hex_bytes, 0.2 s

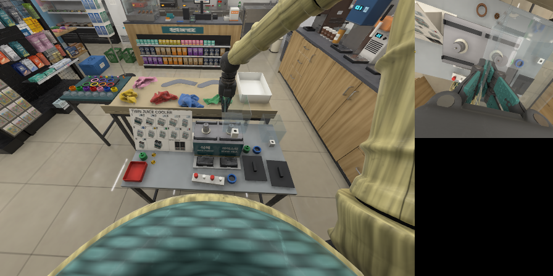R 95 477 616, 0 100 0, 100 0 -5, 4. Base. Head 1 50. Camera 849, 0 77 64, 100 0 0

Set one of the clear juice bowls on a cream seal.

7C17AD805800800800FFF800800800800800
